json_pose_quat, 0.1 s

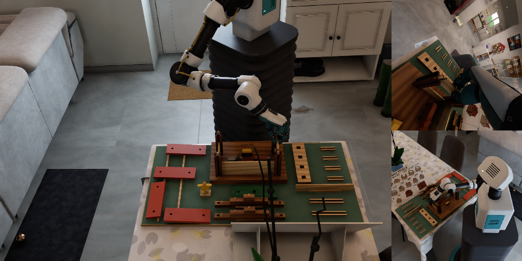R 395 -318 161, 27 -20 -94, 68 73 4, 1, tips 15 39 125, 23 56 125, 6 55 125, -10 43 56, -22 42 51. Base. Camera 1121 -1241 1254, -60 45 -66, 66 75 -9
{"arm": {"position": [0.395, -0.318, 0.161], "rotation": [0.166, 0.365, 0.915, -0.043], "gripper": 0.001, "thumb": [0.015, 0.039, 0.125], "index": [0.023, 0.056, 0.125], "middle": [0.006, 0.055, 0.125], "ring": [-0.010, 0.043, 0.056], "little": [-0.022, 0.042, 0.051]}, "base": [0.000, 0.000, 0.000]}

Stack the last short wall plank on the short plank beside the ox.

{"arm": {"position": [0.396, -0.318, 0.156], "gripper": 0.000, "thumb": [0.015, 0.050, 0.121], "index": [0.022, 0.051, 0.123], "middle": [0.006, 0.048, 0.122], "little": [-0.021, 0.041, 0.052]}}
